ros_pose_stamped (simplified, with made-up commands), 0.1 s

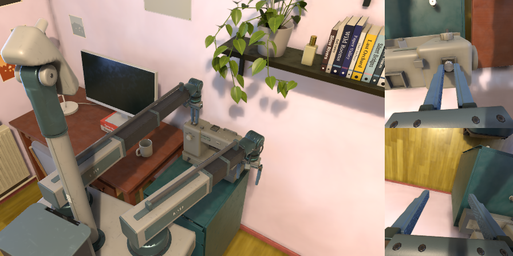R 589 -357 306, 0 0 -100, 0 100 0, 80. L 898 66 305, 0 0 -100, 14 99 0, 19. Camera -418 -552 1361, 72 34 -61, 44 -90 1
right_pose: {position: {x: 0.5886, y: -0.3565, z: 0.3056}, orientation: {x: 0.000, y: -1.000, z: 0.000, w: 0.001}}
right_gripper: {position: 0.0800}
left_pose: {position: {x: 0.8984, y: 0.0659, z: 0.3053}, orientation: {x: 0.070, y: 0.998, z: 0.001, w: 0.001}}
left_gripper: {position: 0.0187}

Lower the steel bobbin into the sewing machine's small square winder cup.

right_pose: {position: {x: 0.5885, y: -0.3564, z: 0.3035}, orientation: {x: 0.000, y: -1.000, z: 0.000, w: 0.001}}
left_pose: {position: {x: 0.8978, y: 0.0657, z: 0.3026}, orientation: {x: 0.070, y: 0.998, z: 0.001, w: 0.001}}
left_gripper: {position: 0.0126}
